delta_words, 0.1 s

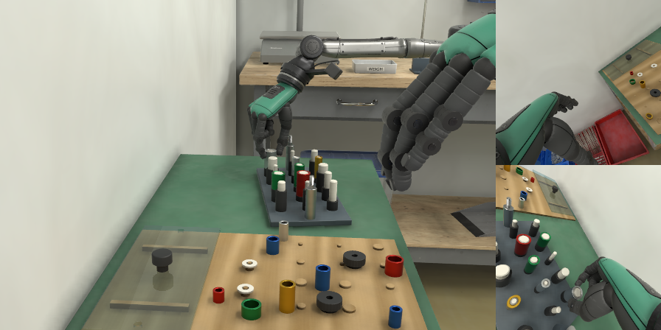R 49 341 1138, 1 100 2, -84 2 -54, 13, tips 15 27 124, 16 66 125, 6 45 63, -10 42 56, -22 42 51. L 168 133 405, 0 100 -1, 100 0 -2, 96, tips 15 12 123, 21 -106 124, 4 -106 125, -13 -107 122, -28 -104 102. Base. Camera 1227, 0 31 95, 100 -1 0

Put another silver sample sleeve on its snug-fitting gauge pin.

R up 10 near 1 tipaway 0 open 4t500497500i500504500m500500502r500500501l500500501 L right 0 B500500500
